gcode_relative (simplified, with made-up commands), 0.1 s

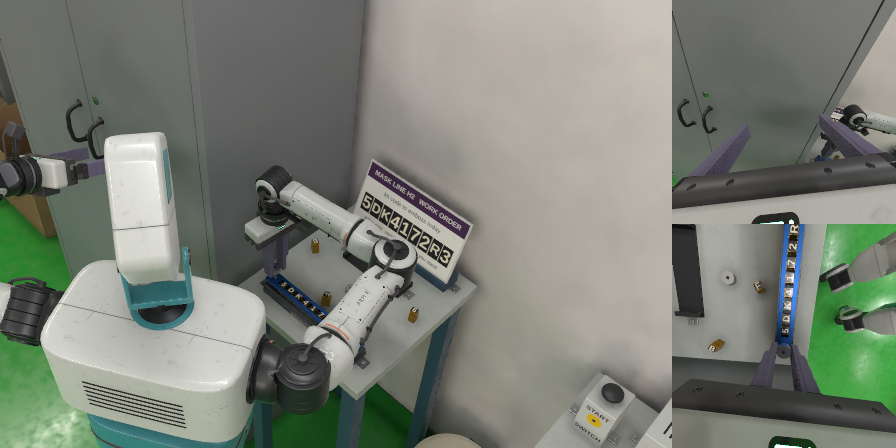R 473 -65 86, 0 0 -100, -83 56 0, 24. L 392 257 404, 85 -38 -37, -26 -90 34, 128. Base. Camera -614 -406 1405, 68 13 -72, 24 -97 5

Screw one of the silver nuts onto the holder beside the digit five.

T1 G91 G1 X-0.3 Y0.0 Z-1.7 A0.0 B0.0 C0.0 S0.5
